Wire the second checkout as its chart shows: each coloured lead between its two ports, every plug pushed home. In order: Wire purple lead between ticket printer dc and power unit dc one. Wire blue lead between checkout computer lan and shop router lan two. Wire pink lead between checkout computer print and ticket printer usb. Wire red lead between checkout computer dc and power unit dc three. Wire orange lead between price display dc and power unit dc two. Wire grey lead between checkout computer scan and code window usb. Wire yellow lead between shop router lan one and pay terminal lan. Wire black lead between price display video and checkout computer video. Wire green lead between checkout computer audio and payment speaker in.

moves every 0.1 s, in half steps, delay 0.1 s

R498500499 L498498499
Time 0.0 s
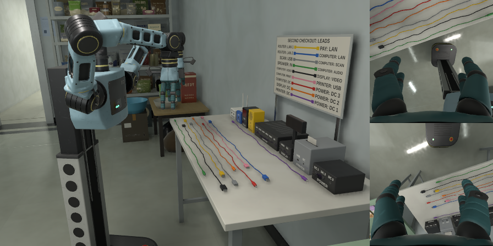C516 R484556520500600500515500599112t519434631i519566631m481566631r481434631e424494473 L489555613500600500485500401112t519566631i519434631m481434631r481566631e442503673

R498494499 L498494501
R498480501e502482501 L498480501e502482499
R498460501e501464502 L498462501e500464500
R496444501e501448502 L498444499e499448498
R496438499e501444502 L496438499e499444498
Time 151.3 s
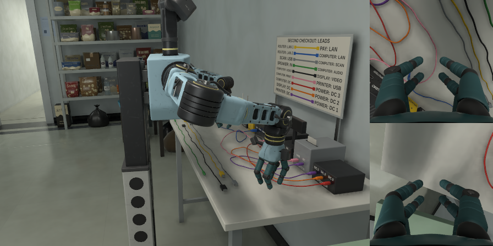C516 R563611459498600504584500555030t519477631i519523631m481523631r481477631e504534415 L547611618499600496407501537030t518523631i519477631m481477631r481523631e491540668

R447506442500548500500e424484496 L446506604502456499500
R448506442500548500500 L446506604502454499500
R448508442500548500500 L444506605502454499500e431426482
R451508445500546500500 L447506600500456500500e440442479
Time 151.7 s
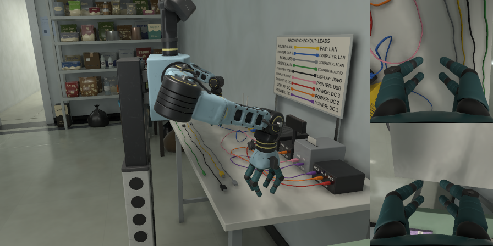C516 R555612450499600504596499529030t519477631i519523631m481523631r481477631e491531414 L539612635500600496401500513030t518523631i519477631m481477631r481523631e477525668

R464506460500532500500 L462504573500470500500
hold
hold
R499500498
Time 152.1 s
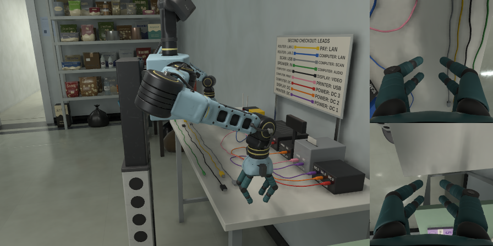C516 R548613443501600505600499509030t519477631i519523631m481523631r481477631e483528415 L532613648501600495400501493030t518523631i519477631m481477631r481523631e469517666

L500500500
hold
hold
L498498501500498500500
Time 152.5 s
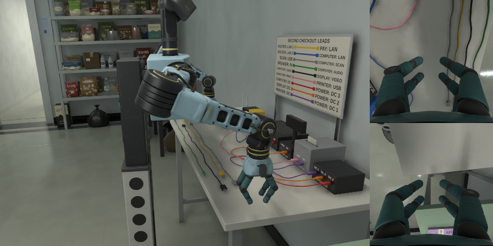C516 R549613442500600505600499509030t519477631i519523631m481523631r481477631e482528415 L532613648501600496400500493030t518523631i519477631m481477631r481523631e469517666

L498500499
R499500498
hold
hold
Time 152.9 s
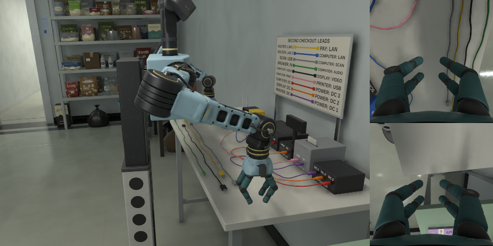C516 R548613442500600504600499509030t519477631i519523631m481523631r481477631e482528415 L532613648501600496400500492030t518523631i519477631m481477631r481523631e469517666

hold
R498500501 B500501500
B499507502
B497518505
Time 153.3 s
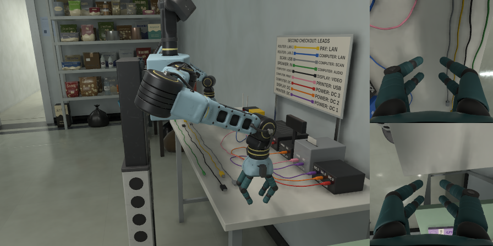C516 R549613442500600505600499509030t519477631i519523631m481523631r481477631e482528415 L532613648500600496400500492030t518523631i519477631m481477631r481523631e469517666

B495532509
R496494509498500501500 B494544512
B492553514
R498496507 B491559516
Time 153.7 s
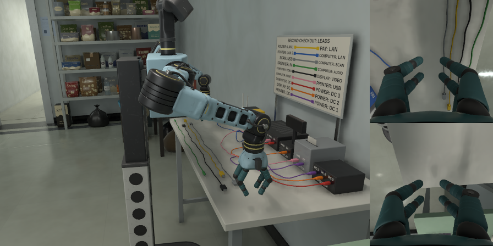C516 R548613458500600505599500511030t519477631i519523631m481523631r481477631e483528427 L525613664501600496401500489030t518523631i519477631m481477631r481523631e463517677

B491562517
B491561517
B491556515
B493549513
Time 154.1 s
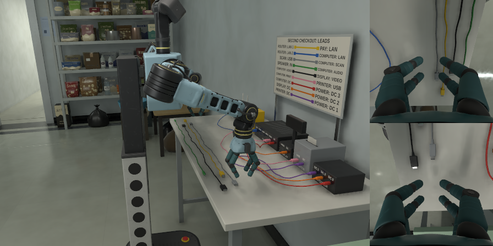C516 R546613488499600504599500516030t519477631i519523631m481523631r481477631e482528452 L513613692501600496401500484030t518523631i519477631m481477631r481523631e451517701

B495540511
B496528508
B498514504
hold
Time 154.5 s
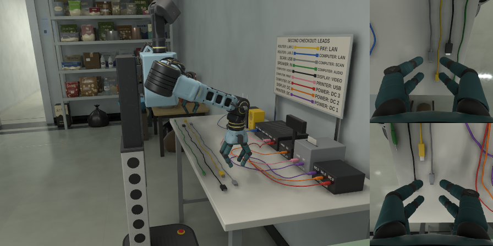C516 R543613505499600504598500519030t519477631i519523631m481523631r481477631e481528470 L505614708501600495402500481030t518523631i519477631m481477631r481523631e441517717

hold
hold
hold
L497502505
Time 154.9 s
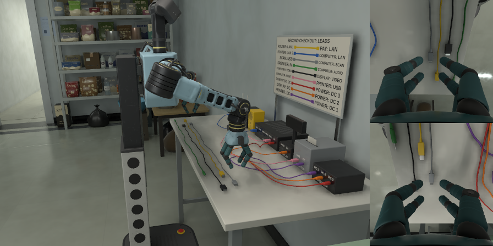C516 R544613504499600504598500519030t519477631i519523631m481523631r481477631e481528470 L506613707501600496402500481030t518523631i519477631m481477631r481523631e441517718

hold
hold
hold
R497536513m500499500 L501516489t500503500i500497500m500497500r500503500
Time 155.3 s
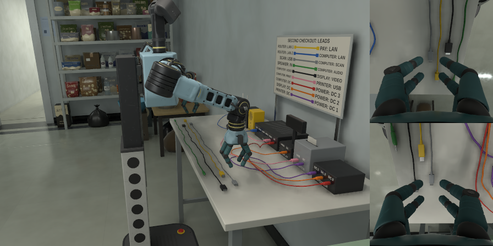C516 R544613505499600504598500519030t519477631i519523631m481523631r481477631e481528470 L505613708501600496402500481030t518523631i519477631m481477631r481523631e441517718

R494570531500502500500 L501534481t500507500i500493500m500493500r500507500
R492594540 L501550475
R495592533 L501554475
R495576518 L502554477
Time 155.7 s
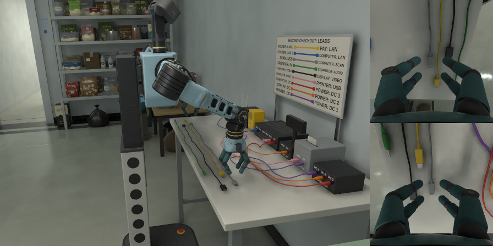C516 R543624509499600504598500518030t519477631i519523631m481523631r481477631e487530470 L506619705501600496402500481042t518529631i519471631m481471631r481529631e443520719

R496558509 L500554479
R497534503 L500550484
R498516501 L497546490
L497540497
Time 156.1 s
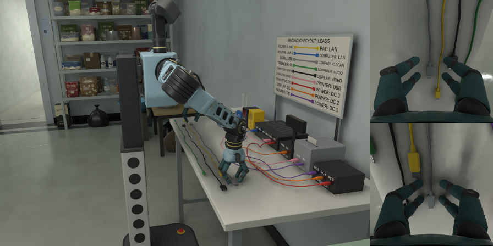C516 R543633511499600504598500518030t519477631i519523631m481522631r481477631e494533471 L506628701501600496402500481044t518530631i519470631m481470631r481530631e448525722

Rr500501500 L498534499
R498504499 L499522498
hold
Rm500501500
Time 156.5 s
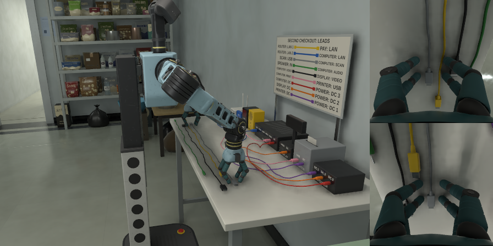C516 R543633511500600504598500518030t519477631i519523631m481522631r481477631e494533471 L506633701501600496402500481044t518530631i519470631m481470631r481530631e450529722

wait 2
Rt500505500i500496500m500496500r500504500 Lt500495500i500505500m500505500r500495500
hold
Rt500505500i500496500 Li500505500
Rt500505500i500496500m500496500r500504500 Lt500495500i500505500m500505500r500495500
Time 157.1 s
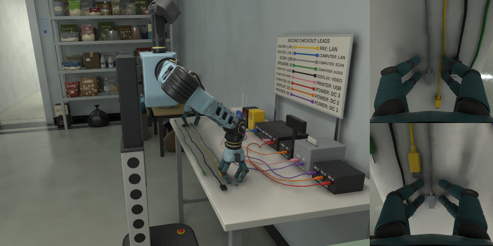C516 R543633511500600504598500518025t519480631i519521631m481522631r481479631e494533471 L506633701501600496402500481038t518527631i519473631m481472631r481529631e450529722

Rt500505500i500496500m500496500r500504500 Lt500495500i500505500m500505500r500495500
Rt500505500i500496500m500496500 Lt500495500i500505500m500505500
Rt500505500i500496500m500496500r500504500 Lt500495500i500505500m500505500r500495500
Rt500505500i500496500m500496500 Lt500495500i500505500m500505500r500495500
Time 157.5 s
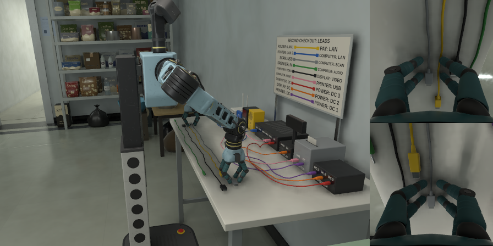C516 R543633511500600504598500518015t519486631i519517631m481520631r481482631e494533471 L506633701501600496402500481027t518522631i519478631m481476631r481525631e450529722

Rt500505500i500496500m500496500r500504500 Lt500495500i500505500m500505500r500495500
Rt500505500i500496500m500501500r500499500 Lt500495500i500505500m500505500r500498500
Rt500505500i500496500 Lt500495500i500505500m500505500r500501500
Rt500504500i500496500 Lt500495500i500505500m500505500
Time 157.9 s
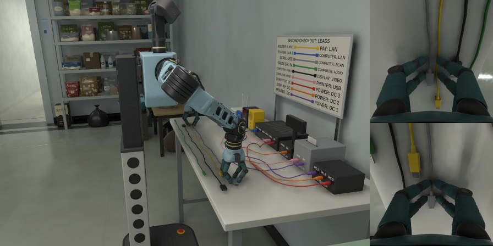C516 R543633511500600504598500518005t519492631i519512631m481517631r481484631e494533471 L506633701501600496402500481016t518516631i519483631m481481631r481521631e450529722

Rt500505500i500496501r500498501 Lt500495500i500505500m500505500
Rt500505500i500501500 Lt500495500i500505500m500505500
Rt500506497i500492496m500493498r500506498 Lt500495500i500505500m500505500
Rt500518489i500473484m500474488r500525488 Lt500495500i500505500m500505500
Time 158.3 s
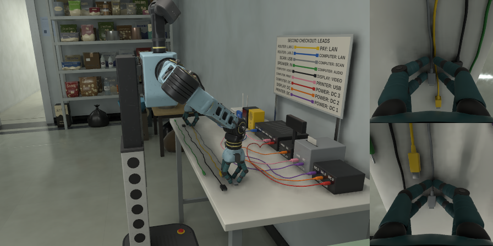C516 R543633511499600504598500518000t518495632i519510632m481518630r481484630e494533471 L506633701501600496402500481005t518510631i519489631m481485631r481522631e450529722

Rt500527480i500459469m500460475r500539474 Lt500495500i500505500m500499500
Rt500530477i500456464m500459470r500541470 Lt500495500i500506500m500499500
Lt500494499i500506499
Rt500528479i500459465m500460471 Lt500493499i500508499
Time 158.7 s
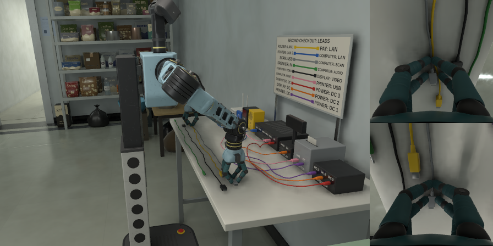C516 R543634511499600504598500518000t519498630i519508630m481514629r481488629e495533471 L506633701501600496402500481000t518507632i519492632m481487631r481523631e450529722

Lt500491496i500513494m500510497r500490498
Lt500479488i500531481m500528486r500471488
Lt500469477i500544463m500541470r500457474
Lt500467475i500546458m500541466r500457470
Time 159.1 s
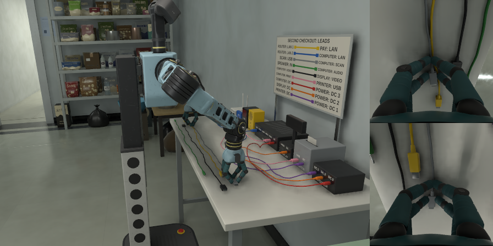C516 R543634511500600504598500518000t519498630i519508630m481514629r481488629e495533471 L506633701501600496402500481000t518505632i519493633m481490630r481518630e450529722

hold
Lm500540467r500459471
Li500544459
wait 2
R498484501 L499482498
R499464502 L499458498
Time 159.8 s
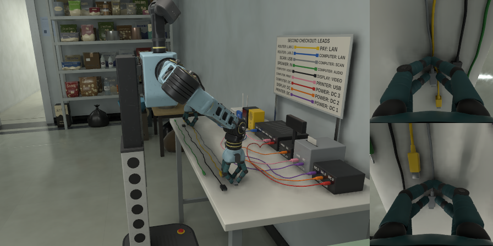C516 R543634511500600504598500518000t519498630i519508630m481514629r481488629e495533471 L506633701501600496402500481000t518504631i519494632m481491630r481517630e450529722

R499436502 L501426496
R497414505 L498402494
R495398505e452484499 L498384492
R497388505e450488499 L501376489e452452476
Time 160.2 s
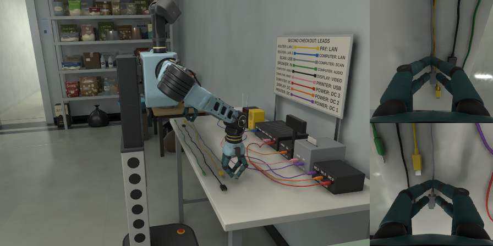C516 R543625511500600504598500518000t519498630i519508630m481514629r481488629e490531470 L507623700501600496402500481000t518504631i519494632m481491630r481517630e447523721

R503384503 L516378481499502502500
R512388497501496502500 L533388468499504502500
R534402480501494502500 L557414451499506502500
R558424463501492502500 L580444438500508500500
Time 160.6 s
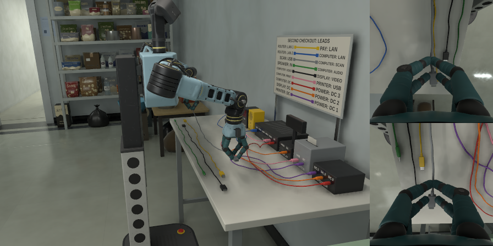C516 R543606512500600504598499518000t519498630i519508630m481514629r481488629e482529470 L509603698501600496402500482000t518504631i519494632m481491630r481517630e441517718

R581454448501492502500 L598474427500510500500
R594478441501492502500 L605492423500510500500
R598494435500490500500 L609500422500510500500
R598500433499490498500 L607504420500508500500
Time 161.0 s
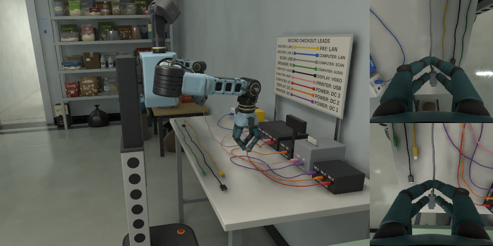C516 R555597505498600505597501523000t519498630i519508630m481514629r481488629e487530470 L523596687500600496401499487000t518503631i519494632m481491630r481517630e455531723

R595504432499490498500 L605504421499508498500e638596472
R595504432499490498500 L602504420499508498500e634576459
R595504432498490499500 L603504422501510498500
R597504431498492499500 L605504423501510498500
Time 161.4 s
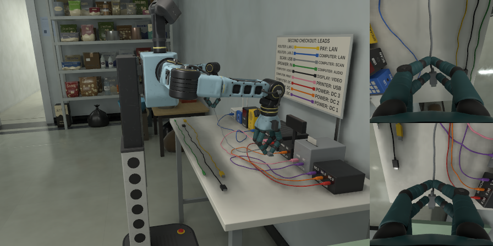C516 R571597493498600505596501528000t519498630i519508630m481514629r481488629e499532472 L541597674499600495400499492000t518503631i519494632m481491630r481517630e479549720

R597504431498492499500 L605504423501510498500
R590504435498492499500 L598504427499508498500
R562502456 L568502448499506498500
R531498477497496497500
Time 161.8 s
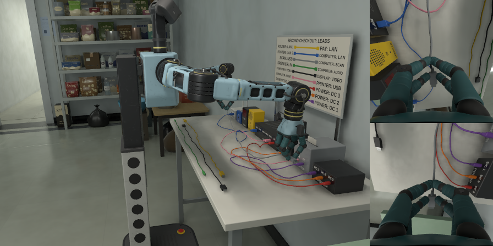C516 R587598482497600505594501533000t519498630i519508630m481514629r481488629e513535476 L559598661499600496400498497000t518503631i519494632m481491630r481517630e499556709

R509496493 L509498493
hold
L497500503
L499502502499500498500
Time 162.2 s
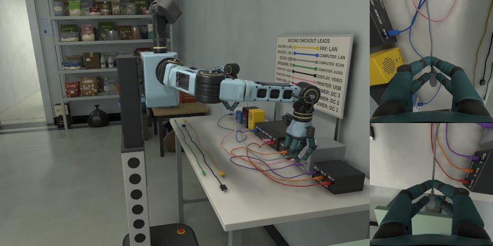C516 R592598479498600504594501535000t519498630i519508630m481514629r481488629e516536478 L563598657499600496400499499000t518503631i519494632m481491630r481517630e503557705

hold
hold
hold
L496498501
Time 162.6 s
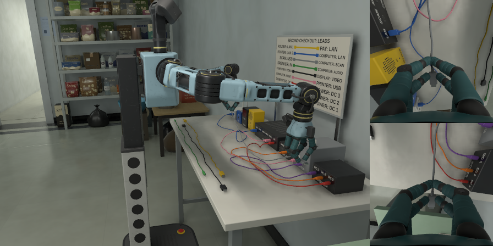C516 R592598479498600504594501535000t519498630i519508630m481514629r481488629e516536478 L564598657500600496400500499000t518503631i519494632m481491630r481517630e503557706

hold
R497496503 L499498502
hold
hold
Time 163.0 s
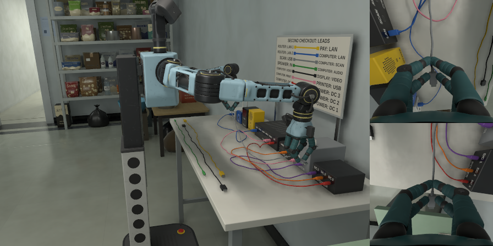C516 R592598479498600504594501535000t519498630i519508630m481514629r481488629e516536478 L563598657500600496400500499000t518503631i519494632m481491630r481517630e503557706

hold
hold
hold
hold
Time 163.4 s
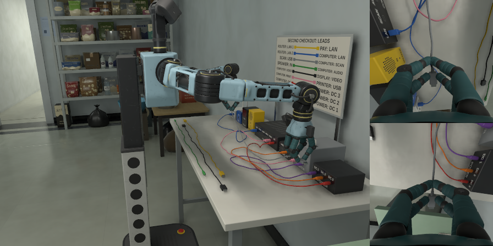C516 R592598479498600504594501535000t519498630i519508630m481514629r481488629e516536478 L564598658500600496400500499000t518503631i519494632m481491630r481517630e503557706

B502508500
B506523500
B510537500
B511544500
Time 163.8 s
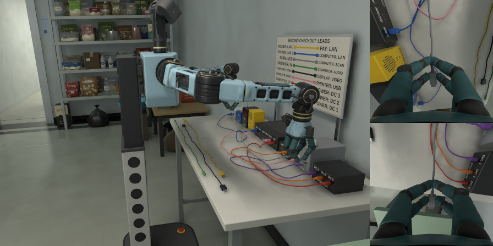C516 R592599481498600505594500535000t519498630i519508630m481514629r481488629e516536482 L564598660500600496400500499000t518503631i519494632m481491630r481517630e503557710

B510541500
B507529500
hold
hold
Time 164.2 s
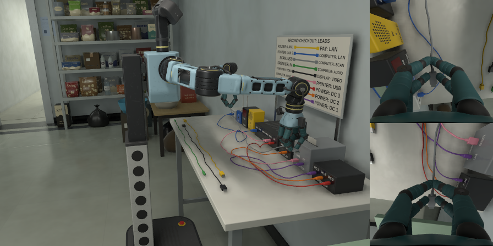C516 R593597502498600503594501535000t519498630i519508630m481514629r481488629e517536498 L565599681500600495400500499000t518503631i519494632m481491630r481517630e504557726

hold
hold
R499494513
hold
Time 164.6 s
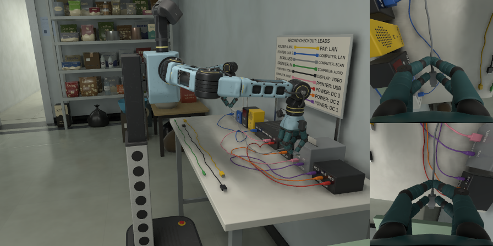C516 R593599498498600505594500534000t519498630i519508630m481514629r481488629e517536498 L565598677500600496400500499000t518503631i519494632m481491630r481517630e505557726

hold
hold
hold
hold
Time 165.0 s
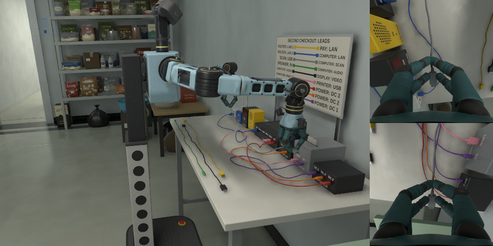C516 R593598500498600504594501535000t518498630i519508630m481514629r481488629e518536498 L565598679500600495400500499000t518503631i519494632m481491630r481517630e504557726

hold
hold
hold
hold
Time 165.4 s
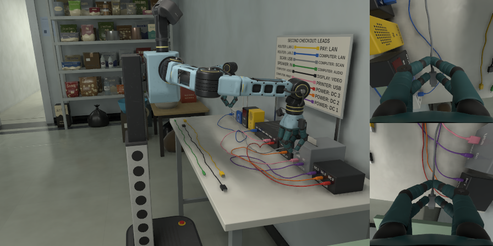C516 R593598500498600504594501535000t518498630i519508630m481514629r481488629e517536498 L565598678500600496400500499000t518503631i519494632m481491630r481517630e504557726

R501516539 L498506501500512500500
R504534580 L498514501500524500500
R507546614 L499520502500532500500
R506548625 L499522504500534500500
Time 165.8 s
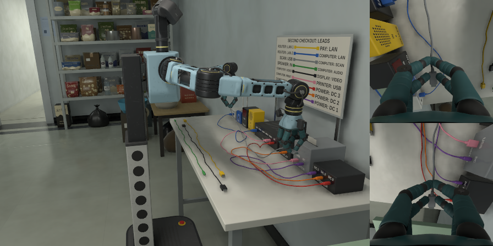C516 R593600504498600504594501535000t518498630i519508630m481514629r481488629e518537499 L565599678500600496400500504000t518503631i519494632m481491630r481517630e505557726

R500542627501492498500 L497522505499536498500
R493536624501484498500 L497520503499536498500
R486526622502472499500 L497520503499536498500
R482518621502464499500 L499520504500536500500
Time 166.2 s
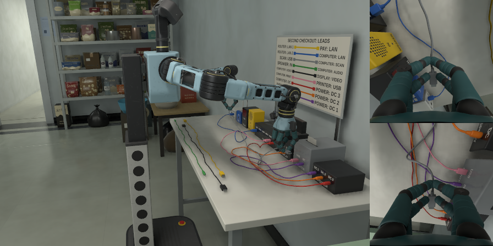C516 R594608525498600503593500538000t518498630i519508630m481514629r481488629e523540502 L565603679499600496403500524000t518503631i519494632m481491630r481517630e504558726

R477510619500458500500e532510524 L499522504500536500500
R475504617500454500500e532504524 L499522504500536500500
R472502616500454500500 L499520504500536500500
R472502616502454499500 L497520505500536500500
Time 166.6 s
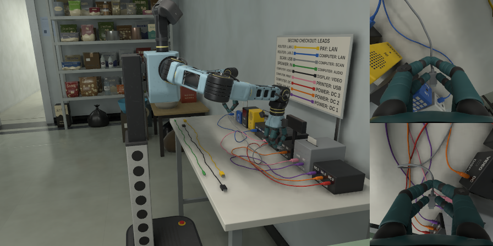C516 R591611545498600503582500558000t519498630i519508630m481514629r481488629e527541505 L565607679498600496410500544000t518503631i519494632m481491630r481517630e504558726

R472502614502454499500 L499520504500536500500
R472502614502454499500 L499522504500536500500
R473500613501454502500 L499522504500536500500
R474500615501454502500 L498522507499536498500
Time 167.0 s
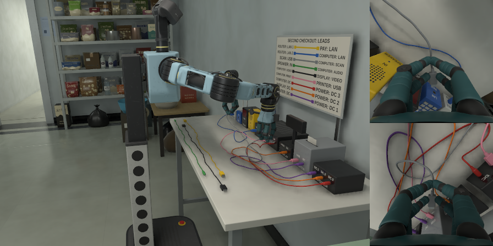C516 R587611564497600502564500577000t519498630i519508630m481514629r481488629e534543511 L565610680497600497421500562000t518503631i519494632m481491630r481517630e504559726

R475500613500454500500 L498522507499536498500
R473502613502454499500e547506566 L498522507500536500500
R473502613502454499500e544508569 L499520504500536500500
R475502613502454499500e545508579 L499520504500536500500
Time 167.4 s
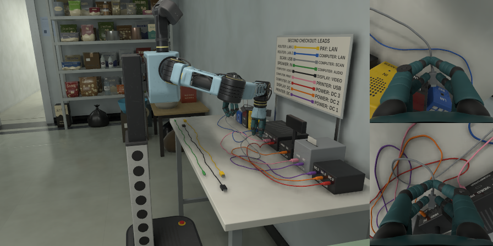C516 R583612583496600501541501591000t519498630i519508630m481514629r481488629e541546520 L565614681497600497436500577000t518503631i519494632m481491630r481517630e504559726

R475502613500454500500 L502520506500536500500
R477502610500454500500 L500522506500536500500
R479508610502454499500 L500522506500536500500
R481518609502454499500 L500520506500536500500
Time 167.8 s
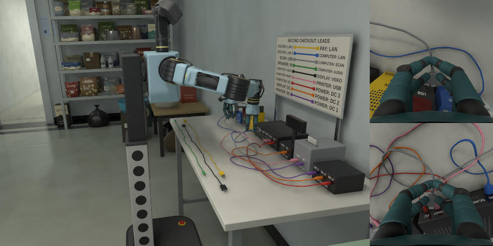C516 R579612602495600500515501599000t519498630i519508630m481514629r481488629e548547534 L566618682496600498454500589000t518503631i519494632m481491630r481517630e504560725

R483536604502454499500 L502520506499536498500
R489550594502458499500 L502522506499534498500
R495560578501470498500 L503528503500528500500
R498560559501484498500 L503530503500520500500
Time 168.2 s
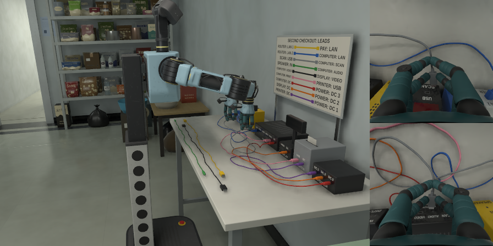C516 R577617620495600499489500599000t519498630i519508630m481514629r481488629e552551550 L566622683496600498473500596000t518503631i519494632m481491630r481517630e504560725

R500542535 L502522499
R500522515 L499512498
hold
hold
